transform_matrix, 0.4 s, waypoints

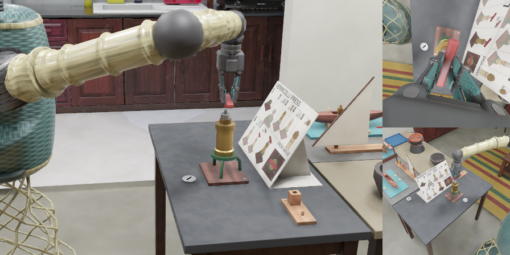R 729 -159 278, 0 0 -100, 97 -25 0, 20. Camera 79 -1743 791, 30 89 -34, 95 -31 2
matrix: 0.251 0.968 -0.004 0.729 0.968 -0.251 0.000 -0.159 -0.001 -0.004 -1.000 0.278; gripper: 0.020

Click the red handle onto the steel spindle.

matrix: 0.131 0.991 -0.001 0.727 0.991 -0.131 0.002 -0.149 0.002 -0.001 -1.000 0.277; gripper: 0.000
